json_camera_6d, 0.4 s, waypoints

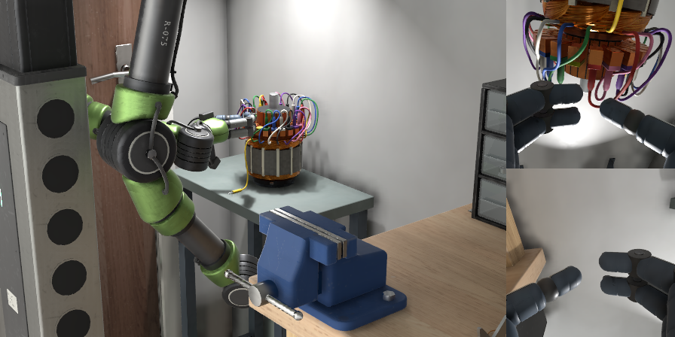R 198 173 1596, 77 -21 60, -64 -24 73, 14, tips 0 -16 130, 12 15 131, -12 15 131. L -18 -113 1909, 69 -28 67, -72 -17 67, 14, tips 0 16 129, 12 -15 130, -12 -15 131. Base. Camera 672, -1 -95 -32
{"right": {"position": [0.198, 0.173, 1.596], "rotation": [0.004, 0.947, 0.321, -0.638, -0.245, 0.730], "gripper": 0.014, "thumb": [0.000, -0.016, 0.130], "index": [0.012, 0.015, 0.131], "middle": [-0.012, 0.015, 0.131]}, "left": {"position": [-0.018, -0.113, 1.909], "rotation": [0.068, 0.945, 0.319, -0.721, -0.174, 0.671], "gripper": 0.014, "thumb": [0.000, 0.016, 0.129], "index": [0.012, -0.015, 0.130], "middle": [-0.012, -0.015, 0.131]}, "base": [0.000, 0.000, 0.000]}

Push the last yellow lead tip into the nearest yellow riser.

{"right": {"position": [0.198, 0.173, 1.596], "rotation": [0.004, 0.947, 0.320, -0.638, -0.244, 0.731], "gripper": 0.014, "thumb": [0.000, -0.016, 0.130], "index": [0.012, 0.015, 0.131], "middle": [-0.012, 0.015, 0.131]}, "left": {"position": [-0.026, -0.073, 1.916], "rotation": [-0.251, 0.968, 0.008, -0.734, -0.196, 0.650], "gripper": 0.014, "thumb": [0.000, 0.016, 0.129], "index": [0.012, -0.015, 0.130], "middle": [-0.012, -0.015, 0.131]}, "base": [0.000, 0.000, 0.000]}
